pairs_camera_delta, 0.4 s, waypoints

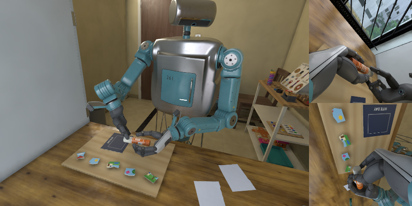R -108 143 648, 53 69 -50, 7 55 83, 9, tips 16 30 124, 15 63 126, 7 45 63. L -68 150 638, -99 -8 14, 15 -73 67, 37, tips 15 -21 124, 23 -73 126, 6 -72 126. Base. Camera 1299, 3 -92 -39

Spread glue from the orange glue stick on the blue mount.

R: position x=+1 y=+1 z=+0 grip=-9 thumb thumb_x=+2 thumb_y=+30 thumb_z=-12 index index_x=+6 index_y=-31 index_z=-13 middle middle_x=+0 middle_y=+0 middle_z=+0 | L: position x=+0 y=+2 z=-1 rotation rx=-0.1 ry=+3.1 rz=+1.7 grip=-12 thumb thumb_x=+0 thumb_y=-6 thumb_z=+0 index index_x=+0 index_y=+7 index_z=+0 middle middle_x=+0 middle_y=+7 middle_z=-1 | base forward=+0 left=+0 turn_left=+0.0
